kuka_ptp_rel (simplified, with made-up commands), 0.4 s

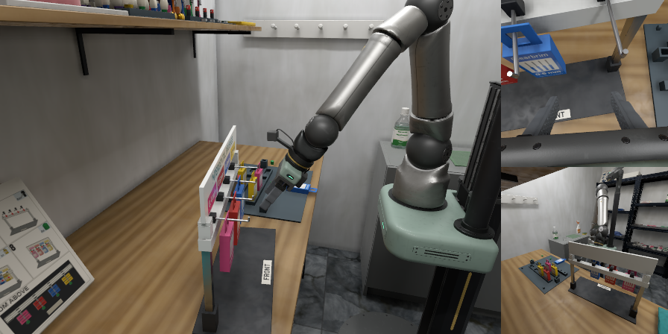R joints -50 15 -12 128 -59 18 89, 457 249 175, 54 4 -84, 8 -100 1, 72. Torso joints 519. Base. Camera 306 994 573, 24 -89 -38, -96 -26 1

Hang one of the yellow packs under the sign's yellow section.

PTP_REL {A1 23.51, A2 -2.07, A3 9.56, A4 0.49, A5 24.12, A6 -0.35, A7 -35.94}
